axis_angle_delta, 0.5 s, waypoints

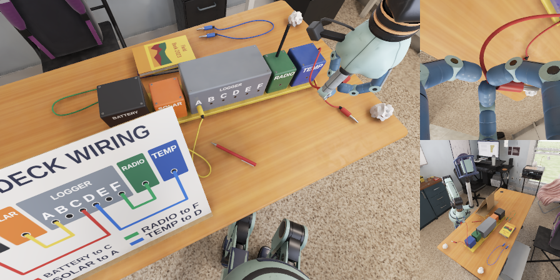R 411 54 185, 9 -6 -99, 78 -62 10, 7, tips 0 -18 133, 9 0 129, -8 1 128. Base. Head 17 66. Camera 78 228 524, 38 12 -92, 30 -96 0

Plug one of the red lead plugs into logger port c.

position: -3.6 8.3 -5.0; rotation: -0.02 -0.07 1.00 36.9; gripper: 0.5; thumb: 0.0 0.1 0.0; index: -1.6 -0.1 -1.1; middle: 1.5 0.0 -1.1
